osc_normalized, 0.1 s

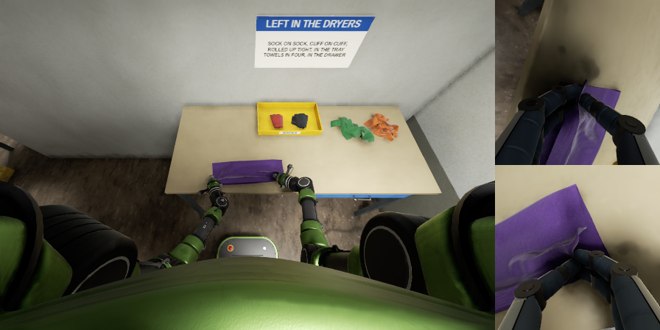R 507 -184 855, 52 6 -85, -22 -96 -20, 0, tips 0 -5 146, 12 5 147, -12 5 147. L 472 192 855, 54 20 -82, 77 28 58, 0, tips 0 10 147, 12 -4 147, -12 -7 148. Base. Head 0 63. Camera 95 0 1814, 45 0 -89, 0 -100 0

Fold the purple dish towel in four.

[0.003, -0.009, -0.019, 0.012, 0.059, 0.014, 1.00, 0.000, 0.000, 0.000, 0.000, 0.000, 0.000, 0.000, 0.000, 0.000, 0.000, -0.002, -0.015, -0.016, 0.048, 0.000, 1.00, 0.000, 0.000, 0.000, 0.000, 0.000, 0.000, 0.000, 0.000, 0.000, 0.000, 0.000, 0.000, 0.000, 0.000]
